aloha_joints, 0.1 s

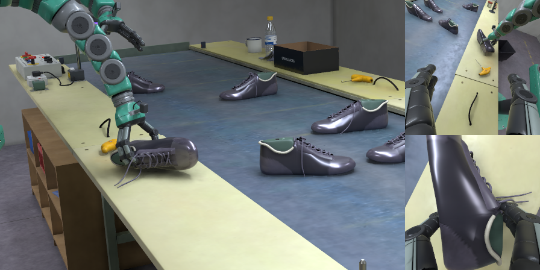R joints -2 9 -18 28 22 9 141, 614 -203 49, 28 -29 -92, -73 -69 -1, 89, tips 0 -54 146, 12 49 146, -12 55 146. L joints 8 6 28 20 3 28 4, 567 290 296, 26 -78 -56, -88 -43 19, 126, tips 0 75 145, 12 -74 147, -12 -74 147. Camera 611 -1995 571, 9 96 -26, 99 -11 -6
[0.140, 0.102, 0.482, 0.341, 0.058, 0.486, 0.078, 1.00, 0.000, 0.075, 0.145, 0.012, -0.074, 0.147, -0.012, -0.074, 0.147, -0.031, 0.157, -0.314, 0.491, 0.379, 0.157, 2.456, 0.71, 0.000, -0.054, 0.146, 0.012, 0.049, 0.146, -0.012, 0.055, 0.146]

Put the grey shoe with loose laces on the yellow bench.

[0.141, 0.102, 0.482, 0.341, 0.058, 0.486, 0.078, 1.00, 0.000, 0.075, 0.145, 0.012, -0.074, 0.147, -0.012, -0.074, 0.147, -0.037, 0.158, -0.315, 0.496, 0.383, 0.151, 2.456, 0.59, 0.000, -0.016, 0.140, 0.012, 0.020, 0.143, -0.012, 0.023, 0.144]
